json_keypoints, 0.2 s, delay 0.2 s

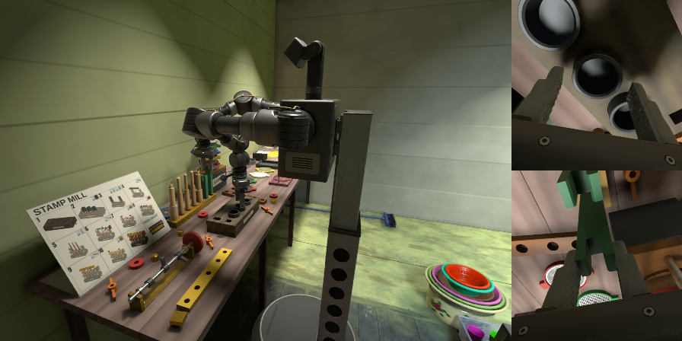R 635 -169 193, 1 -21 -98, 100 2 0, 33. L 363 0 103, 0 0 -100, 65 -76 0, 66. Base. Camera -98 996 591, 34 -89 -29, -93 -36 1
{"right": {"points": [633.9, -143.7, 310.6, 608.3, -169.1, 193.1, 661.2, -168.3, 193.3]}, "left": {"points": [362.7, 0.1, 222.5, 390.9, -32.5, 102.6, 334.8, 32.6, 102.5]}, "base": [0.0, 0.0, 0.000]}

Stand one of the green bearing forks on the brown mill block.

{"right": {"points": [632.8, -144.9, 316.7, 613.1, -170.2, 199.2, 654.5, -169.6, 199.4]}, "left": {"points": [364.3, 0.1, 229.8, 393.1, -32.5, 109.9, 335.9, 31.7, 109.6]}}
